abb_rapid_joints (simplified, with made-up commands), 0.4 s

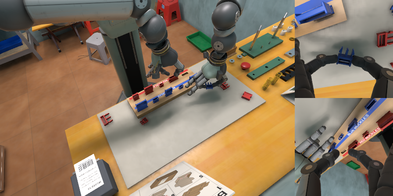R joints 118 24 -107 113 -58 23 -37, 456 12 171, -3 29 -96, -75 -64 -17, 17, tips 0 -18 145, 23 98 133, 0 16 147, -23 99 132. L joints 109 31 -117 102 -67 13 47, 536 155 63, 1 -5 -100, 38 92 -4, 23, tips 0 23 129, 23 -89 139, 0 -18 130, -23 -90 139. Torso joints 657. Base. Camera 841 -244 646, -56 20 -80, 48 87 -12
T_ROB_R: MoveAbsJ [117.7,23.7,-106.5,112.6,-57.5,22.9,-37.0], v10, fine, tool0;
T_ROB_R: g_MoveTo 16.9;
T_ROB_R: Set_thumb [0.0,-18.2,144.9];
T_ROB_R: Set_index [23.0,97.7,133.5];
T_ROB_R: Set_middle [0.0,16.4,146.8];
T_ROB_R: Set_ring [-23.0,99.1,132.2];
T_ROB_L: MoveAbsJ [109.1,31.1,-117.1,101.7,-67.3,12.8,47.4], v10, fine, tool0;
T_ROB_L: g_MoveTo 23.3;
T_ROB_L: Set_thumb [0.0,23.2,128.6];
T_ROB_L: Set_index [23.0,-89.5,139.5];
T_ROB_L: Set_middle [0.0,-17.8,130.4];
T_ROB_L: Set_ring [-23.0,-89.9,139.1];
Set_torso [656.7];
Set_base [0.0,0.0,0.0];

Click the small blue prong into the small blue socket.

T_ROB_R: MoveAbsJ [118.0,33.9,-109.4,110.6,-49.9,25.6,-69.8], v150, fine, tool0;
T_ROB_R: g_MoveTo 17.7;
T_ROB_R: Set_thumb [0.0,-18.7,145.3];
T_ROB_R: Set_index [23.0,101.6,129.7];
T_ROB_R: Set_middle [0.0,17.1,147.1];
T_ROB_R: Set_ring [-23.0,102.9,128.5];
T_ROB_L: MoveAbsJ [110.3,39.6,-112.7,105.8,-53.8,21.2,22.1], v200, fine, tool0;
T_ROB_L: g_MoveTo 8.4;
T_ROB_L: Set_thumb [0.0,18.1,126.6];
T_ROB_L: Set_index [23.0,-84.5,142.5];
T_ROB_L: Set_middle [0.0,-7.8,125.4];
T_ROB_L: Set_ring [-23.0,-83.5,142.7];
Set_torso [655.1];
